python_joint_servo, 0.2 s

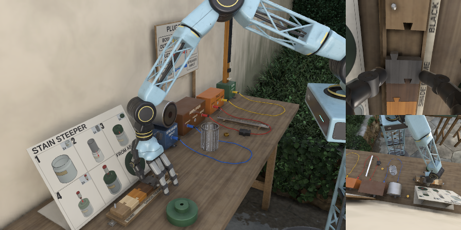R joints -2 60 25 88 -32 41 -119, 750 239 46, -5 2 -100, -94 35 5, 49, tips 0 -38 175, 30 95 176, 0 35 178, -30 95 176. Torso joints 650. Camera 452 1069 690, 21 -89 -40, -97 -22 -3
arm.servo_j([-0.029, 1.049, 0.439, 1.541, -0.550, 0.715, -2.078])
arm.gripper.move(0.049)
arm.move_thumb(0.000, -0.038, 0.175)
arm.move_index(0.030, 0.095, 0.176)
arm.move_middle(0.000, 0.035, 0.178)
arm.move_ring(-0.030, 0.095, 0.176)
torso.move(0.650)

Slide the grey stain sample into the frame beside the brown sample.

arm.servo_j([-0.031, 1.054, 0.437, 1.539, -0.552, 0.712, -2.077])
arm.gripper.move(0.034)
arm.move_thumb(0.000, -0.018, 0.170)
arm.move_index(0.030, 0.094, 0.176)
arm.move_middle(0.000, 0.005, 0.168)
